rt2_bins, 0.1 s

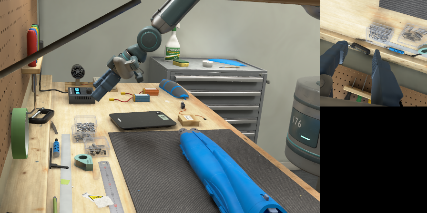R 785 -215 144, 61 -17 -77, 13 98 -12, 63. Camera 908 958 461, -26 -92 -28, -96 25 7

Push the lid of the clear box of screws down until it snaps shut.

0 120 130 136 128 128 128 2
